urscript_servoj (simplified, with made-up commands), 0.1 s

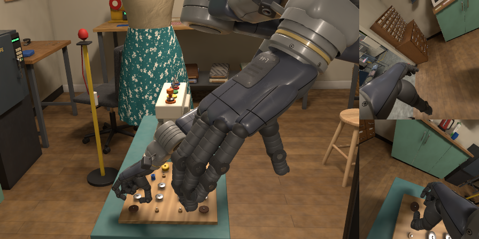R joints 11 34 -62 61 -3 -59 75, 578 -57 42, 4 12 -99, 94 -34 -1, 25, tips 17 19 106, 16 75 108, 7 44 74, -10 40 66, -21 39 59. L joints -3 106 73 106 -72 -99 -83, 379 471 450, 0 0 -100, -96 -29 0, 96, tips 15 12 123, 21 -106 124, 4 -106 125, -13 -107 122, -28 -104 102. Torso joints 672. Base. Camera 437 805 661, 0 -92 -39, -100 2 -4
right: servoj([0.1993, 0.6014, -1.0851, 1.0717, -0.0453, -1.0383, 1.3033])
right: rq_move(188)
right: set_thumb([0.017, 0.019, 0.106])
right: set_index([0.016, 0.075, 0.108])
right: set_middle([0.007, 0.044, 0.074])
right: set_ring([-0.010, 0.040, 0.066])
right: set_little([-0.021, 0.039, 0.059])
left: servoj([-0.0540, 1.8418, 1.2742, 1.8557, -1.2628, -1.7335, -1.4569])
left: rq_move(0)
left: set_thumb([0.015, 0.012, 0.123])
left: set_index([0.021, -0.106, 0.124])
left: set_middle([0.004, -0.106, 0.125])
left: set_ring([-0.013, -0.107, 0.122])
left: set_little([-0.028, -0.104, 0.102])
set_torso([0.672])
set_base([0.000, 0.000, 0.0000])

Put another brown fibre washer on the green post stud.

right: servoj([0.1851, 0.6055, -1.1085, 1.0173, -0.0492, -0.9886, 1.3444])
right: rq_move(189)
right: set_thumb([0.016, 0.019, 0.107])
right: set_ring([-0.010, 0.040, 0.065])
